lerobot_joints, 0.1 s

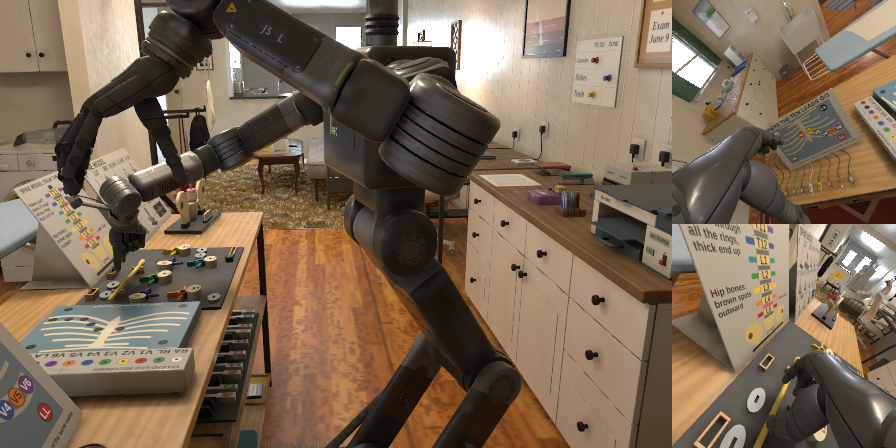R joints 54 36 -69 67 31 -96 131, 510 -384 836, 14 -2 -99, -14 -99 0, 32, tips 15 15 125, 15 78 125, 6 44 74, -10 40 66, -21 39 60. L joints 72 69 -45 113 71 -91 36, 421 351 1176, -1 3 -100, -100 0 1, 96, tips 15 12 123, 21 -106 124, 4 -106 125, -13 -107 122, -28 -104 102. Torso joints 367. Base. Camera 378 1037 1297, -28 -92 -27, -95 30 -2
{"right_j1.pos": 53.8, "right_j2.pos": 35.8, "right_j3.pos": -69.3, "right_j4.pos": 67.0, "right_j5.pos": 30.8, "right_j6.pos": -95.5, "right_j7.pos": 131.3, "right_grip.pos": 33, "right_thumb_x.pos": 15.2, "right_thumb_y.pos": 14.6, "right_thumb_z.pos": 124.6, "right_index_x.pos": 15.2, "right_index_y.pos": 78.3, "right_index_z.pos": 125.3, "right_middle_x.pos": 6.4, "right_middle_y.pos": 44.1, "right_middle_z.pos": 74.5, "right_ring_x.pos": -9.9, "right_ring_y.pos": 39.8, "right_ring_z.pos": 66.2, "right_little_x.pos": -21.4, "right_little_y.pos": 38.6, "right_little_z.pos": 59.6, "left_j1.pos": 71.9, "left_j2.pos": 69.5, "left_j3.pos": -45.4, "left_j4.pos": 113.2, "left_j5.pos": 71.1, "left_j6.pos": -90.9, "left_j7.pos": 35.9, "left_grip.pos": 100, "left_thumb_x.pos": 15.1, "left_thumb_y.pos": 12.0, "left_thumb_z.pos": 123.1, "left_index_x.pos": 21.1, "left_index_y.pos": -105.7, "left_index_z.pos": 124.2, "left_middle_x.pos": 4.0, "left_middle_y.pos": -106.2, "left_middle_z.pos": 125.3, "left_ring_x.pos": -12.5, "left_ring_y.pos": -106.9, "left_ring_z.pos": 121.6, "left_little_x.pos": -28.1, "left_little_y.pos": -104.4, "left_little_z.pos": 102.2, "t1.pos": 367.0, "forward.pos": 0.0, "left.pos": 0.0, "turn_left.pos": 0.0}

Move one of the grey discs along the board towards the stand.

{"right_j1.pos": 53.4, "right_j2.pos": 34.8, "right_j3.pos": -69.2, "right_j4.pos": 65.4, "right_j5.pos": 30.8, "right_j6.pos": -95.2, "right_j7.pos": 132.0, "right_grip.pos": 33, "right_thumb_x.pos": 15.4, "right_thumb_y.pos": 14.3, "right_thumb_z.pos": 124.7, "right_index_x.pos": 15.2, "right_index_y.pos": 78.4, "right_index_z.pos": 125.3, "right_middle_x.pos": 6.4, "right_middle_y.pos": 44.1, "right_middle_z.pos": 74.5, "right_ring_x.pos": -10.0, "right_ring_y.pos": 39.7, "right_ring_z.pos": 66.2, "right_little_x.pos": -21.2, "right_little_y.pos": 38.6, "right_little_z.pos": 59.6, "left_j1.pos": 71.9, "left_j2.pos": 69.5, "left_j3.pos": -45.4, "left_j4.pos": 113.2, "left_j5.pos": 71.2, "left_j6.pos": -90.9, "left_j7.pos": 35.9, "left_grip.pos": 100, "left_thumb_x.pos": 15.1, "left_thumb_y.pos": 12.0, "left_thumb_z.pos": 123.1, "left_index_x.pos": 21.1, "left_index_y.pos": -105.7, "left_index_z.pos": 124.2, "left_middle_x.pos": 4.0, "left_middle_y.pos": -106.2, "left_middle_z.pos": 125.3, "left_ring_x.pos": -12.5, "left_ring_y.pos": -106.9, "left_ring_z.pos": 121.6, "left_little_x.pos": -28.1, "left_little_y.pos": -104.4, "left_little_z.pos": 102.2, "t1.pos": 367.0, "forward.pos": 0.0, "left.pos": 0.0, "turn_left.pos": 0.0}
